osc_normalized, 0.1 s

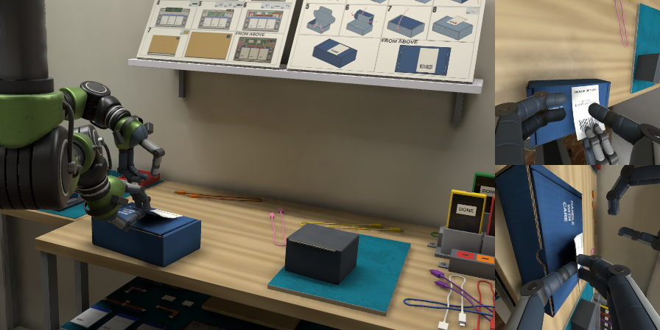R 493 1 926, 89 6 -45, 44 7 89, 0, tips 0 -7 144, 12 6 146, -12 6 146. L 586 64 962, 13 -43 -89, 0 -90 43, 27, tips 0 23 129, 12 -22 131, -12 -22 130. Base. Camera -300 -790 1308, 81 53 -24, 56 -83 5

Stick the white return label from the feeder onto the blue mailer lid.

[0.000, 0.000, 0.000, 0.000, 0.000, 0.000, 1.00, 0.000, 0.000, 0.000, 0.000, 0.000, 0.000, 0.000, 0.000, 0.000, -0.006, -0.079, -0.027, 0.006, 0.045, 0.001, 0.56, 0.000, 0.000, 0.000, 0.000, 0.000, 0.000, 0.000, 0.000, 0.000, 0.000, 0.000, 0.000]
